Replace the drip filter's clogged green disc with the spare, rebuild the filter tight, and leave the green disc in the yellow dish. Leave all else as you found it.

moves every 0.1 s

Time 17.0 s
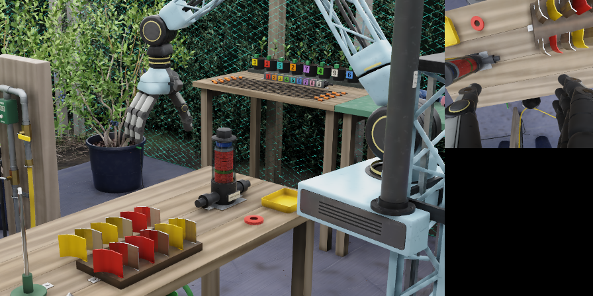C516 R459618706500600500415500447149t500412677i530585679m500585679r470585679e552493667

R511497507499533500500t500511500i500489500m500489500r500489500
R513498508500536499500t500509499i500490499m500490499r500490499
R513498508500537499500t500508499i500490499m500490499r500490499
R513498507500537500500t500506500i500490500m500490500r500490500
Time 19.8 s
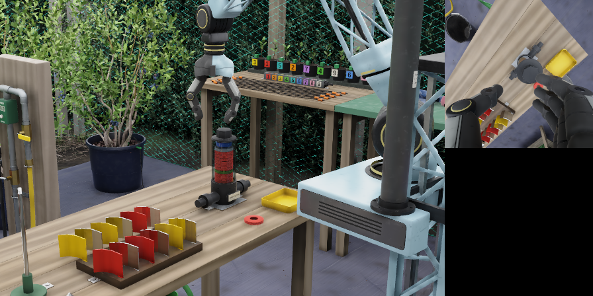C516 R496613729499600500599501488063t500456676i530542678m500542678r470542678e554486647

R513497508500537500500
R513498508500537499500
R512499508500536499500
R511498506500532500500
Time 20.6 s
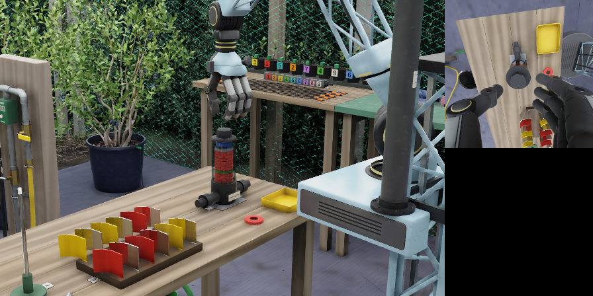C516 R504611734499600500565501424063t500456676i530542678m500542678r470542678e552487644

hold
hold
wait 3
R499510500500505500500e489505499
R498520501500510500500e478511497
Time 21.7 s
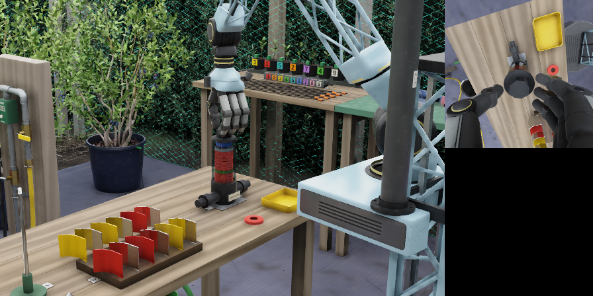C516 R503624734500600500553500415060t500457676i530540678m500540678r470540678e538494642

R501507500t500511500i500489500m500489500r500489500
Rt500512500i500488500m500488500r500488500
Rt500513500i500488500m500488500r500488500
Rt500505500i500488500m500501500r500489500
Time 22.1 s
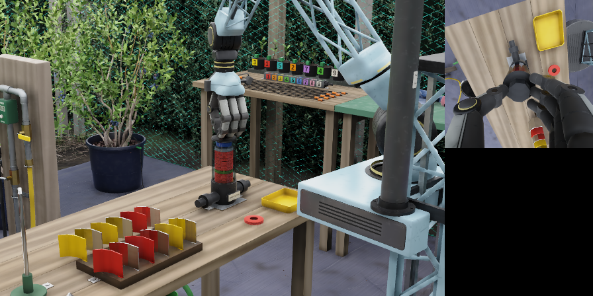C516 R503626734500600500553500415042t500467677i530527678m500532679r470527678e537495642

R499500501t500509497i500498499m500494498r500498499
Rt500518493i500497498m500488496r500496498
R499500502t500526489i500494496m500483495r500494496
R499500502t500524490m500482495
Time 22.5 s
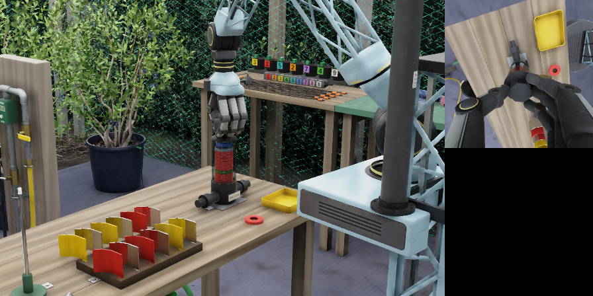C516 R503626735500600500553500415040t500471675i530521676m500534678r470521676e537495643

R499499502t500524491i500493498m500478495r500493498
R499499501501497500500i500495499m500475494
R499499500501481501500m500474494
R498499499501462501500t500522492m500472493r500498500
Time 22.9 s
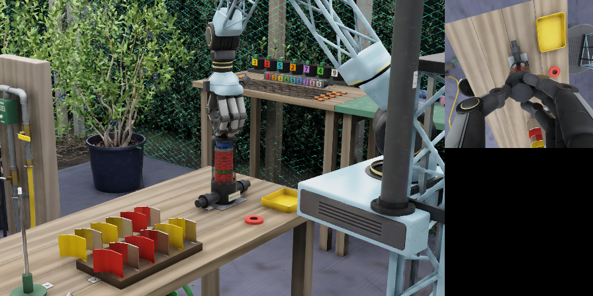C516 R502626735501600499561499421039t500474675i530517675m500536679r470515674e537495644

R498499499501452501500
R498499498501450501500i500495499
R499499498500450501500
R500499498500450501500
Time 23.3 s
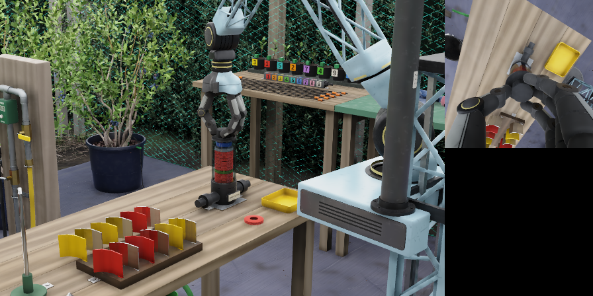C516 R502626734501600500598499479039t500474675i530517675m500536679r470515675e544492649

R500499497500450501500
R500499497500451502500
R501499498500452502500t500522491i500494498m500470492r500497499
R501499498500452501500
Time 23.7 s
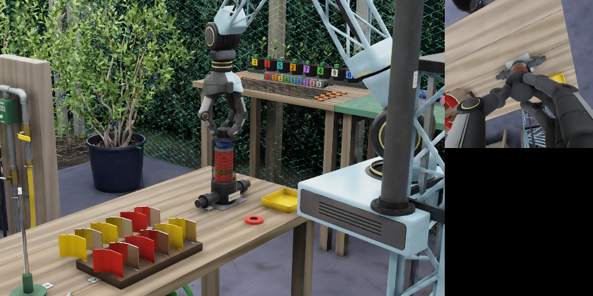C516 R502626733501600500588499548039t500474675i530516675m500536679r470515675e551489653

R501499498500452501500
R501499498499453501500
R502499498499453501500
R502499499499453501500
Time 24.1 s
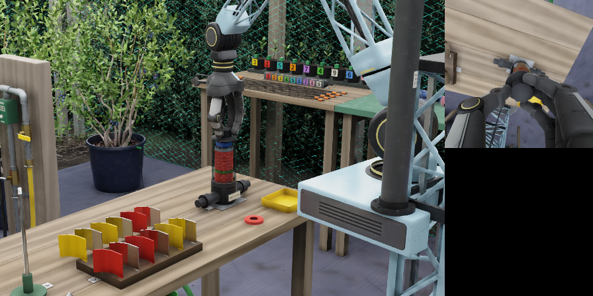C516 R503626733501600501537499593039t500474675i530516675m500536679r470514674e557487657

R502499499499453501500
R502499499499453501500
R502499500499453500500
R502499500499454500500
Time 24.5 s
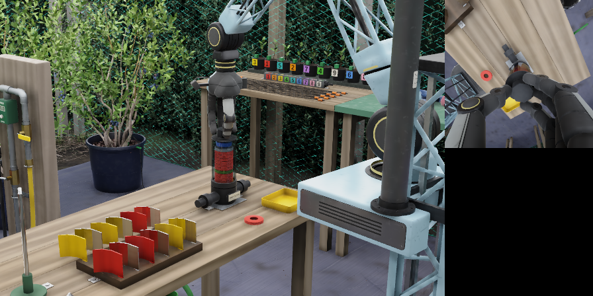C516 R504626733500600501470499595039t500474675i530516675m500536679r470514674e562486660

R502499500499455500500
R502499501499455500500
R502500501499454500500
R501499501499454500500
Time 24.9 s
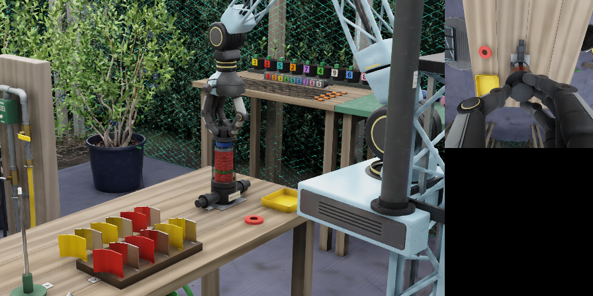C516 R505625734500600501418499557039t500474675i530516675m500536679r470514674e566486664

R501499501499454499500
R501500501499454499500
R500500501499454499500
R500499502499453499500
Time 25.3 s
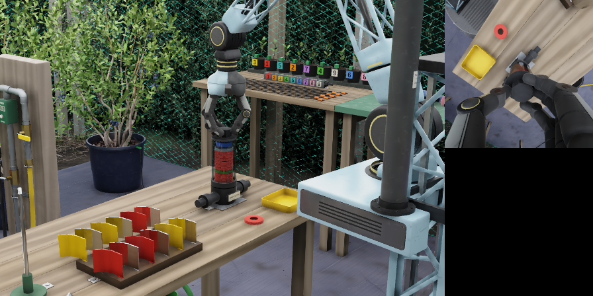C516 R505625735499600501400499494039t500474675i530516675m500536679r470513674e570486668

R500500502499452499500
R499500501500452500500
R499499501500453500500
R499500501500453499500
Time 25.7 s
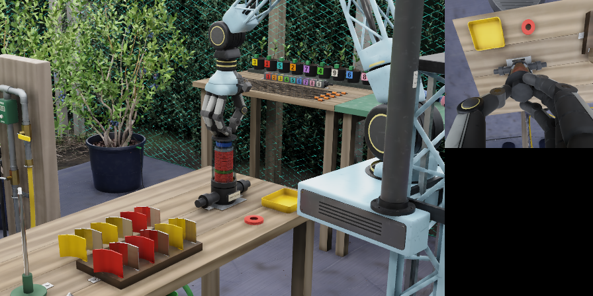C516 R504625735499600500427499431039t500474675i530516675m500536679r470513674e574487673

R498500501500453499500
R498500501500453499500
R498500500500453500500t500522492r500499500e506502508
R498500500500452500500
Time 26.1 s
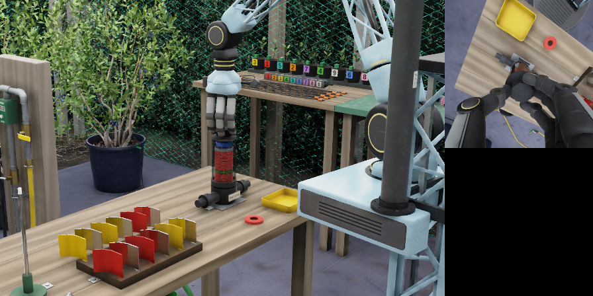C516 R503625736500600499479500402039t500474675i530516675m500536679r470513674e577488678

R498500499501452500500
R498500499501453500500
R498500499500461500500
R499500499500474500500
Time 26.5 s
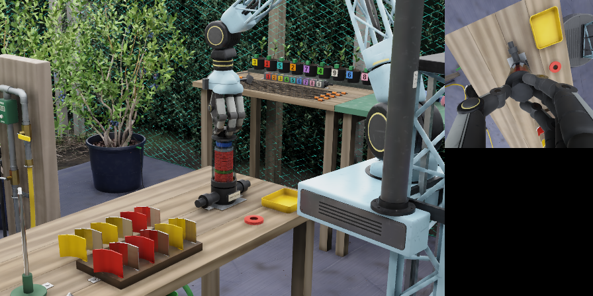C516 R502625736500600500550500413039t500474675i530516675m500536679r470513675e580490682

R499500500500483500500
R500500500501485501500
R500500500500485501500
R500500499500486500500
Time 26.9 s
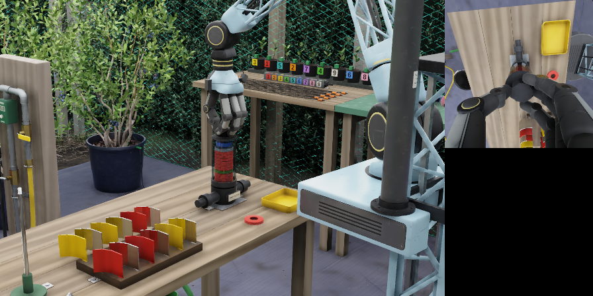C516 R502625735500600500569500428039t500474675i530515675m500536679r470513675e582490684

R499500500500486500500
R499500499501485500500e507502507
R500500499501487501500e513505514
R500500500500493501500
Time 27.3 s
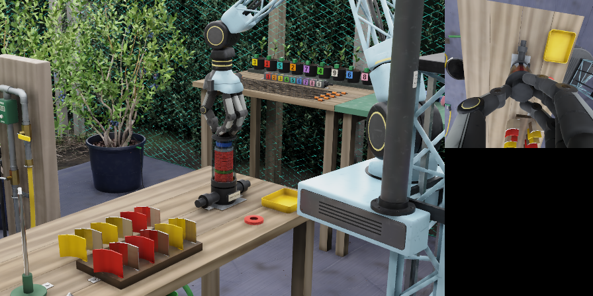C516 R502625735500600500582500443039t500474675i530516675m500536679r470513675e585491687

hold
hold
hold
hold
hold
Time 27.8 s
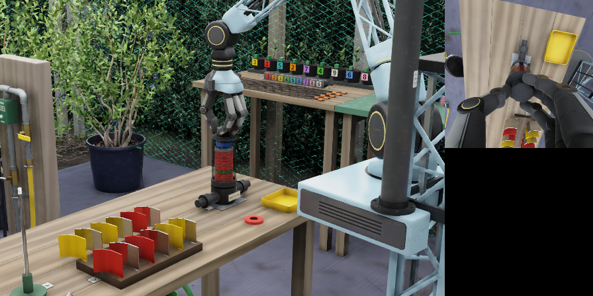C516 R502625735500600500583500445039t500474675i530516675m500536679r470513675e586492689

Rt500511497i500498499m500484497e503502503
Rt500499500i500499500m500499500r500499500
R502500499i500501500m500501500r500501500
R503501498
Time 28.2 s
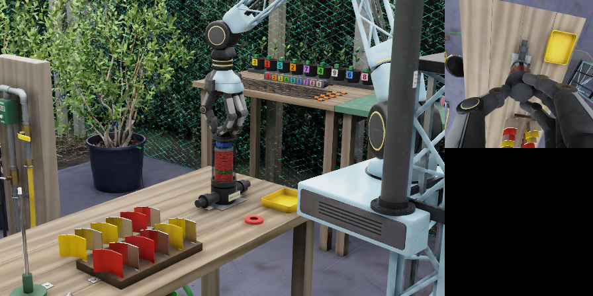C516 R502625735500600500583500445043t500472676i530516675m500538679r470513675e587492689

R503501498t500500499i500502500m500501500r500502500
R503500498500503500500t500500499i500503500r500503500
R503500498500520499500t500497500i500508501m500505500r500507501
R502500499500538499500t500493500i500516502m500507499r500516502
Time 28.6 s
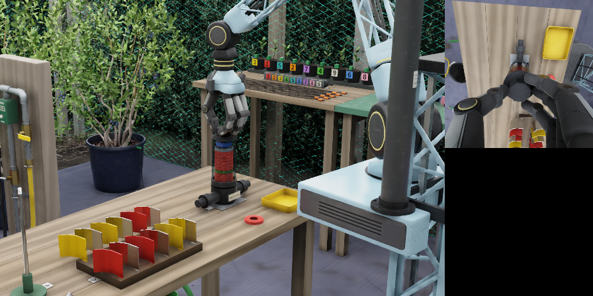C516 R503625734500600500572500431049t500467676i530520676m500540679r470518675e587491688

R501500500500547500500t500490500i500517502m500507499r500519503
R501501500500549500500t500491499m500504499
R501500500500549500500t500495500i500507501m500501500r500509502
R500499500500548499500t500499500m500498500
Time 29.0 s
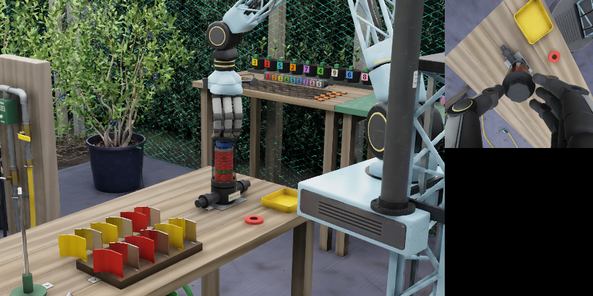C516 R503625734500600500510500400063t500459676i530535678m500545678r470535678e582489682

R501499500500548499500t500502500i500502501m500497500r500502500
R500500501500548500500m500497500
R500500500500548500500m500497500r500501500
R500499500500548499500m500497500
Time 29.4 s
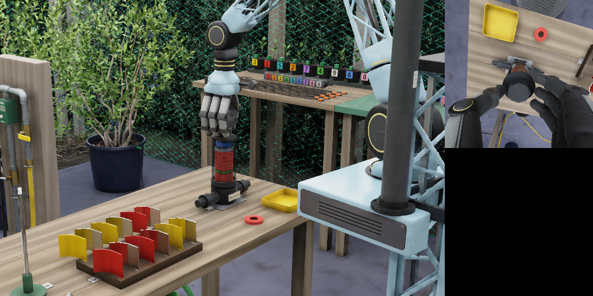C516 R503625734500600500443500418058t500460676i530537678m500542678r470536678e578488677

R501500500500547499500m500496500
R501500500501546500500
R501500500501546500500m500497500
R500499499500546500500
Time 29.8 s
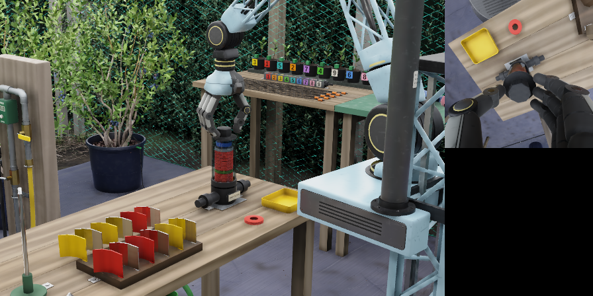C516 R504625734500600500404500472055t500461676i530537678m500538678r470537678e573487673

R500500499500546500500
R500500500500546500500
R500500499500546500500
R500500500500546500500
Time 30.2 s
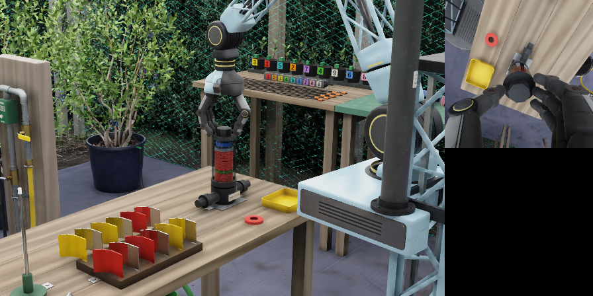C516 R503625734500600500407500537054t500461676i530537678m500538678r470537678e570487669

R500500500500546499500
R500499499500546500500
R499500499500546500500
R500500499500546500500
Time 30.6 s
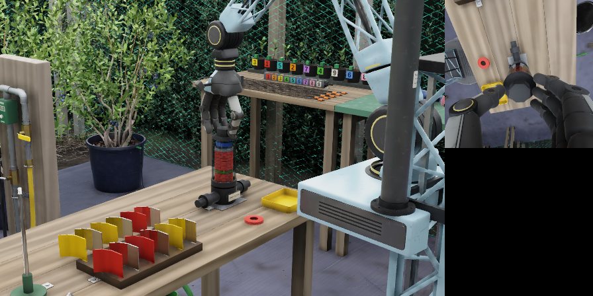C516 R503625734500600500451500587054t500461676i530537678m500538678r470537678e566486665

R500500500500546500500
R500500500500546500500
R500500500500547500500
R499500501500546499500
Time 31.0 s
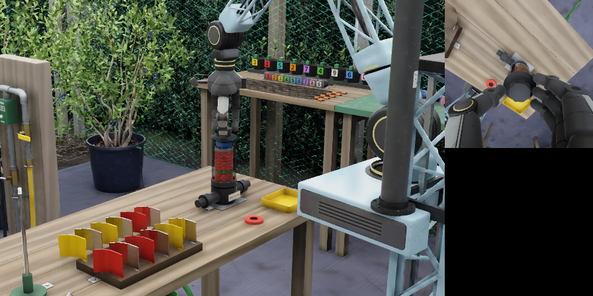C516 R503625734500600500516500599054t500461676i530537678m500538678r470537678e562487662

R499500500500546499500
R500499500500546500500
R500499500500546500500
R500500501500547500500
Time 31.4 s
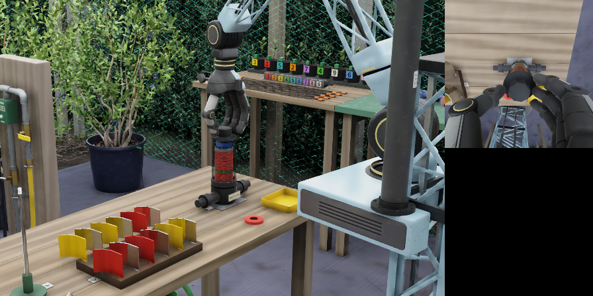C516 R503625734500600500574501567054t500461676i530537678m500538678r470537678e558487658

R499501500500547500500
R500500500500548499500
R500500500500548499500
R499500501501548500500
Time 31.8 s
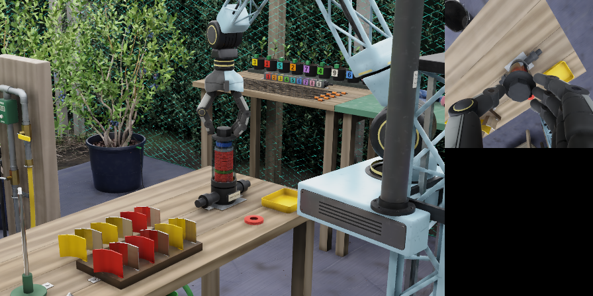C516 R503625734500600500600500504054t500461676i530537678m500538678r470537678e553489654

R500500501501548500500
R501499500500548500500
R500500500500548500500t500502500i500497500m500497500r500497500
R500500500500548499500t500506500i500494500m500493500r500494500
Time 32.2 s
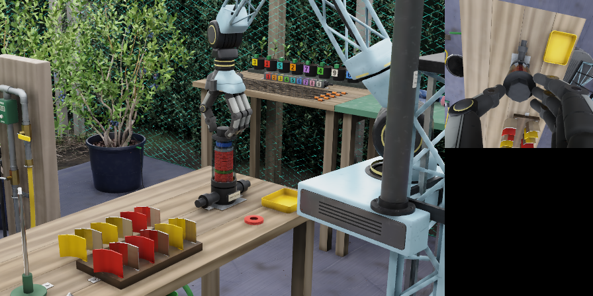C516 R503625734500600500579500438052t500461676i530536678m500536678r470536678e547490649

R500500500500547499500t500509500i500490500m500490500r500491500
R500500501500532500500t500511500i500489500m500489500r500489500
R500500501500513500500t500511500i500494500m500499500r500495500
R500500501t500499500i500494500m500500499r500495500
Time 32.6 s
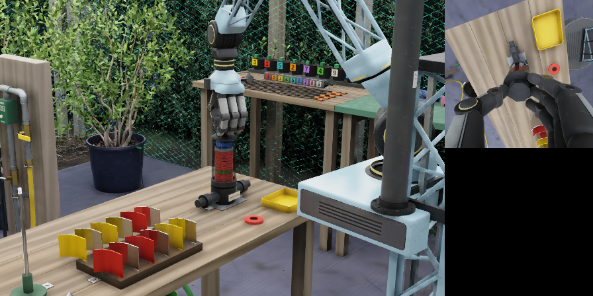C516 R503625735500600500550500414041t500469677i530525678m500533679r470526678e543492646

R499501502500500500500t500503499i500499499m500495498r500499499e496502499
R499500502t500511496i500495498m500488497r500495498e495503499
R498500503500499500500t500520493i500492497m500484496r500491497
R498500503500484500500t500522492i500490497m500481495r500490497
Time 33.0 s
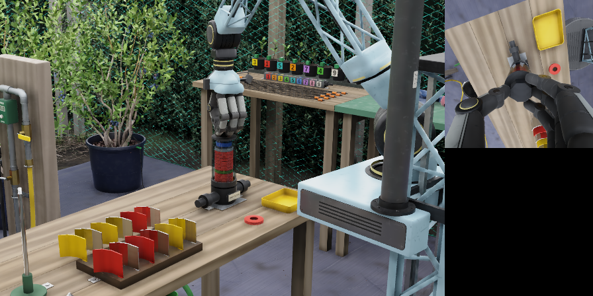C516 R502625735500600500552500415040t500473675i530519676m500535679r470520676e541493646

R498499501500465500500m500479495r500492498
R498499499500453501500i500494498m500475494r500495499
R498499498501450501500t500519493m500474494
R498499498501450501500
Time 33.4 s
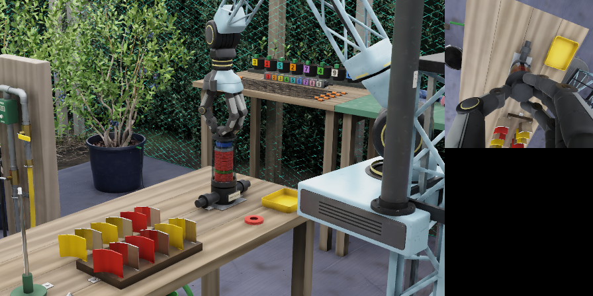C516 R502625735500600500594500465039t500474675i530516675m500536679r470514675e546491650

R499499498500451501500i500496499m500473493
R499499498500451501500
R500499497500451501500
R500499497500452501500
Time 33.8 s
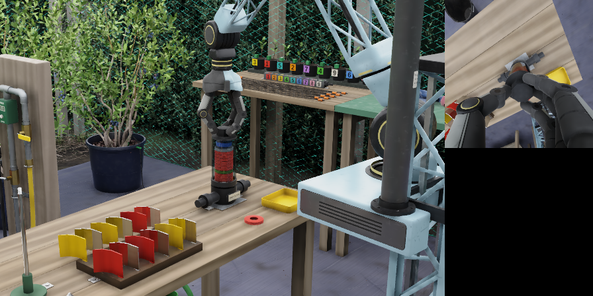C516 R502625734501600500594499534039t500474675i530516675m500536679r470514675e552489654

R500499497500452501500
R501499498500453501500
R501499498499453501500
R501499498499453501500
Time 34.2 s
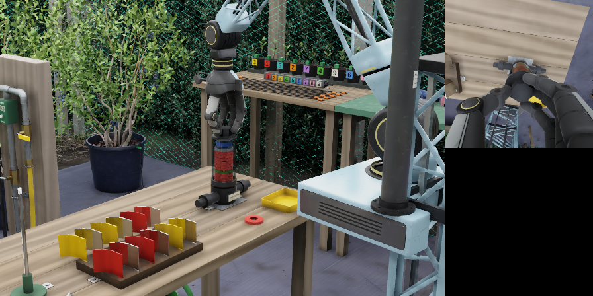C516 R502625733501600500558499581039t500474675i530516675m500536679r470514675e557487657

R502499498499452501500
R502499499499452501500
R502499499499453501500
R502499499499454501500
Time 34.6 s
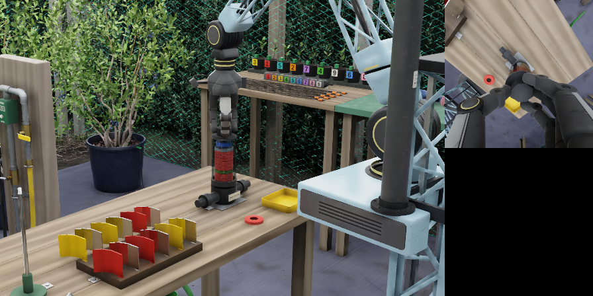C516 R504624733500600501485499599039t500474675i530516675m500536679r470514675e563486661

R502499499499455500500
R502499500499455500500
R502499500499454500500
R502499501499454500500r500498499
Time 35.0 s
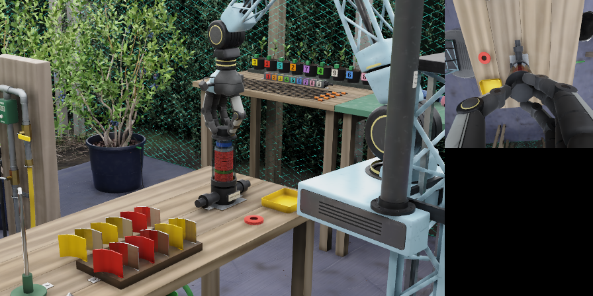C516 R504624733500600501428499569039t500474675i530515675m500536679r470514675e567486664

R502499501499455500500
R501499501499455500500
R501499501499454499500
R501499502499453499500
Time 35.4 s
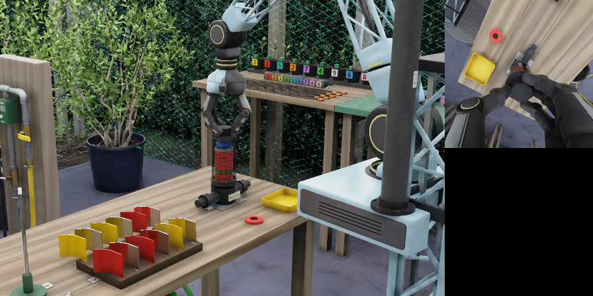C516 R505624734500600500400500510039t500474675i530515675m500536679r470514675e571486668

R500499502500453499500
R500499502500453500500
R500499502500453500500
R499499502500453499500
